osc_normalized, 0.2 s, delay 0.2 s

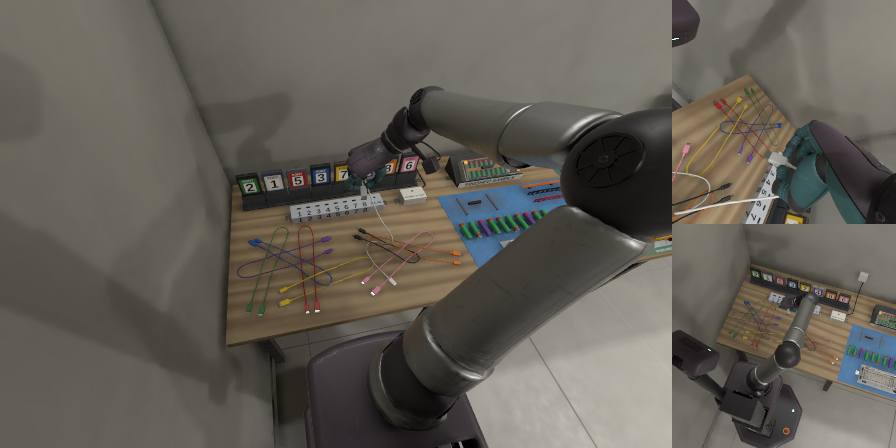R 474 -17 289, 21 0 -98, -9 100 -2, 4, tips 18 33 106, 18 59 108, 6 45 62, -10 42 56, -22 42 51. Base. Camera 15 138 766, 60 -12 -79, -19 -98 0

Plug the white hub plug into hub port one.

[0.197, 0.174, -0.100, 0.011, -0.189, -0.009, 1.00, 0.000, 0.000, 0.000, 0.000, 0.000, 0.000, 0.000, 0.000, 0.000, 0.000, 0.000, 0.000, 0.000, 0.000, 0.000, 0.000, 0.000, 0.000]
